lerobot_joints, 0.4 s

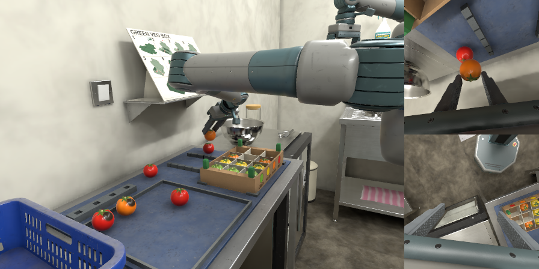R joints 124 49 -93 112 -60 102 -114, 490 -256 380, 0 0 -100, 0 100 0, 128. L joints 94 28 -108 93 -137 65 -90, 827 163 134, 73 9 -68, -13 99 0, 47. Torso joints 768. Base. Camera -190 709 405, 87 -43 -24, -45 -89 -5
{"right_j1.pos": 124.1, "right_j2.pos": 48.9, "right_j3.pos": -93.0, "right_j4.pos": 112.0, "right_j5.pos": -60.4, "right_j6.pos": 102.2, "right_j7.pos": -114.2, "right_grip.pos": 100, "left_j1.pos": 94.5, "left_j2.pos": 28.4, "left_j3.pos": -108.2, "left_j4.pos": 93.2, "left_j5.pos": -137.2, "left_j6.pos": 65.2, "left_j7.pos": -90.0, "left_grip.pos": 37, "t1.pos": 768.4, "forward.pos": 0.0, "left.pos": 0.0, "turn_left.pos": 0.0}

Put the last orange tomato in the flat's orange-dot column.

{"right_j1.pos": 124.1, "right_j2.pos": 48.8, "right_j3.pos": -93.0, "right_j4.pos": 112.0, "right_j5.pos": -60.5, "right_j6.pos": 102.2, "right_j7.pos": -114.2, "right_grip.pos": 100, "left_j1.pos": 96.2, "left_j2.pos": 36.0, "left_j3.pos": -108.6, "left_j4.pos": 115.9, "left_j5.pos": -139.4, "left_j6.pos": 69.3, "left_j7.pos": -87.9, "left_grip.pos": 36, "t1.pos": 768.4, "forward.pos": 0.1, "left.pos": -0.1, "turn_left.pos": 0.0}
